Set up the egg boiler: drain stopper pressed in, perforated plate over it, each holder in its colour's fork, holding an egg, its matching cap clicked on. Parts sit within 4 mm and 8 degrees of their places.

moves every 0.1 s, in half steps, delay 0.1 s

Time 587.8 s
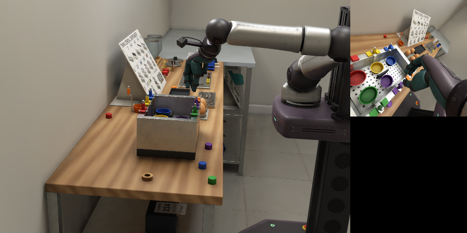C519 R515598613494600505466493594017t515530624i524563625m506563625r490541562l478539556e619553569

R403468637498498498500r500500502l501500502e374462543
R401480639498498498500l501500502e367470551
R399488641498498498500r500499501e366476559
R401496641498498500500r500499501l500500502e367480569
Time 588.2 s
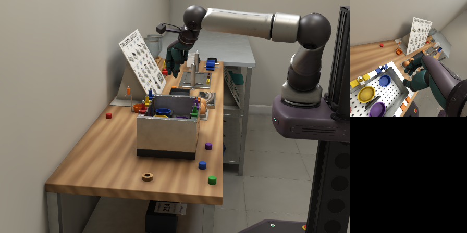C519 R497593637497600504465495593017t515531624i524563625m506563625r490541565l479539559e594545578

R401500641498498500500l500500501e368488577
R401508641496498500500e369498585
R401512641496496498500e370508593
R401520641
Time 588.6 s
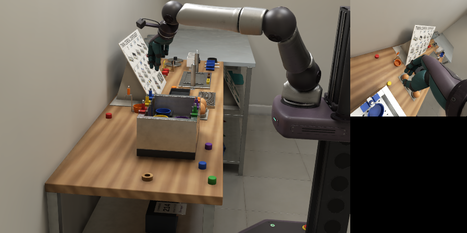C519 R483593656498600503464497593017t515531624i524563625m506563625r490540566l479539560e578544587

R401526639
R404536634498498500500
R408544626498498500500
R425554606498498500500
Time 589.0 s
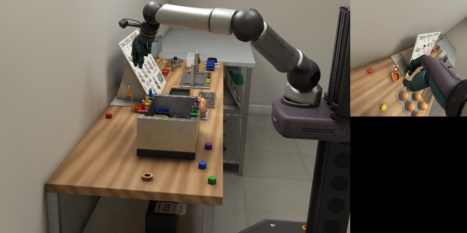C519 R466597678500600502463498593017t515531624i524563625m506563625r490540566l479539560e558547604

R442560582498498500500
R466570548
R483574524
R495566509
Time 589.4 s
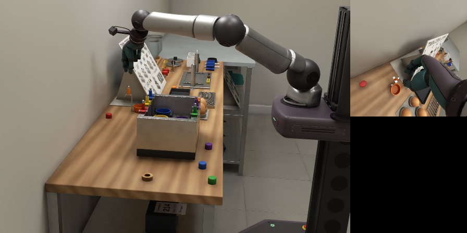C519 R457609691500600501462500592017t515531624i524563625m506563625r490540566l479539560e545555618

R500550502
R502530500
hold
R502504500
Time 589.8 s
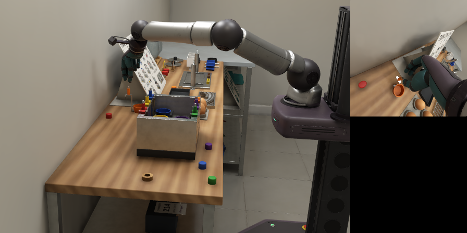C519 R457615691500600501462499592017t515531624i524563625m506563625r490540566l479539560e544557618

hold
hold
R504518502500502500500e492516497
R504536502498504500500e491526495
R504552502
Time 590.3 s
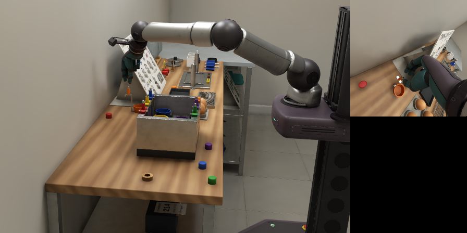C519 R457616691500600501462499592017t515531624i524563625m506563625r490540566l479539560e544558617

R504554502
R502544500
R502532500
hold
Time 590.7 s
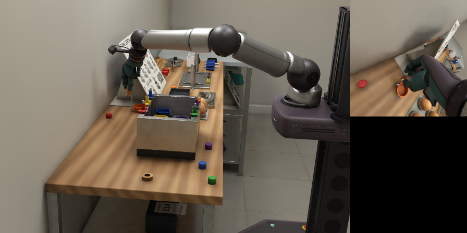C519 R457625691500600500463500593017t515531624i524563625m506563625r490540566l479539560e542563616

hold
hold
hold
Rt500505500i500495500m500495500
hold
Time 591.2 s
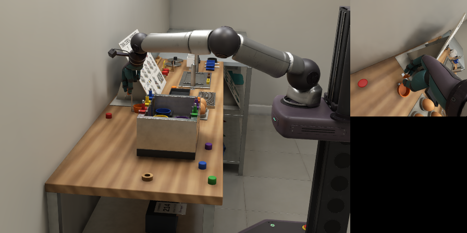C519 R457626691500600500463500593017t515531624i524563626m506562625r490540566l479539560e542563616

Rt500505500i500494500m500495500
Rt500505500i500494500m500495500
Rt500504500i500494500m500495500
Rt500500499i500494500m500499500
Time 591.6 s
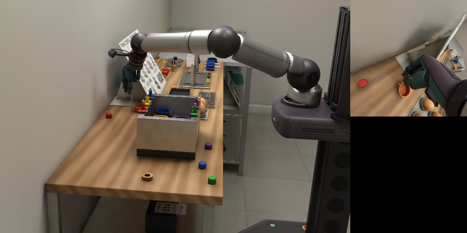C519 R457626691500600500463500593005t515536625i524556626m506556626r490540566l479539560e542563616

Rt500505498i499498499m500499499
Rt501510497i498497498m500497498r500500498l500501498
Rt501512497m499496498r500500497l501500497
Rt501508497r500500497l501500497
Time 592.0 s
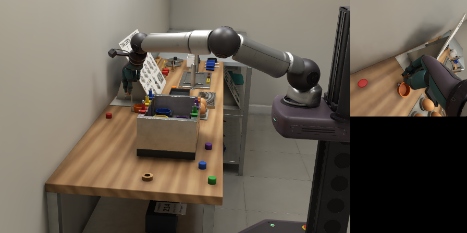C519 R457626691500600500463500593002t515538624i524555626m506556625r490540564l479539558e542563616

R502492502t501506498i499496498r500500497l501501498
R502476502r500500497l501500498
R502450502r500500497l500500498
R502418502
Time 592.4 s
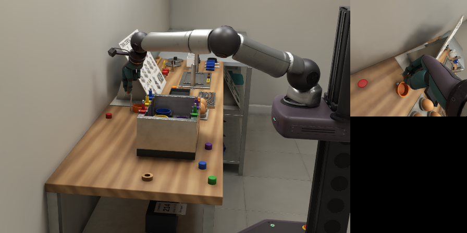C519 R457623691500600500463500593002t515538624i524555625m506555625r490540561l479540555e542562617

R504396500t501507498r500501497l500500498
R506386499500496500500
R513390491500486500500
R525402479500470500500r499501499l500501499e543434491
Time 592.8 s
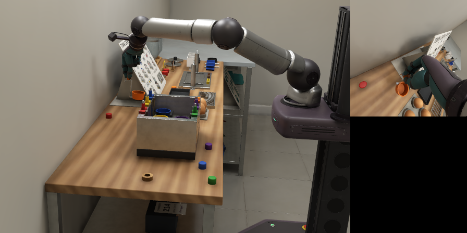C519 R457607691500600500461500592002t515538624i524555625m506555625r490541558l479540553e546554618

R536418466500452498500
R545432457500438498500
R550444452500430498500r500501499l500501499
R553454448500428500500
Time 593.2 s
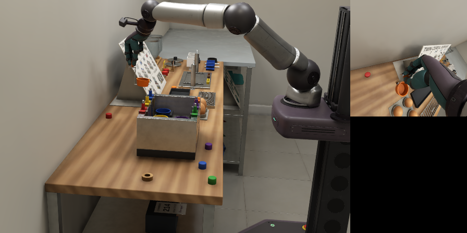C519 R462596686501600500440500580002t515538624i524555625m506555625r490541557l478541552e553544616

R555460446500426500500
R555464446502426500500
R555466448502426498500
R555470448502426498500e586430553
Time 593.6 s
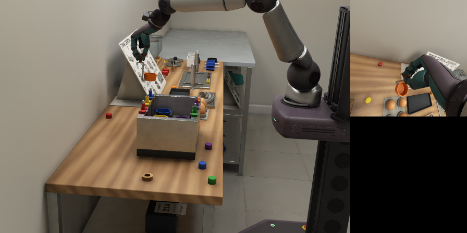C519 R471589677501600501413500549002t515538624i524555625m506555625r490542557l478541552e569527620

R555472448500426498500e580442556
R555474448500426500500e574452557
R555474448500424500500e566460554
R555476448500424500500t500508498r500501499
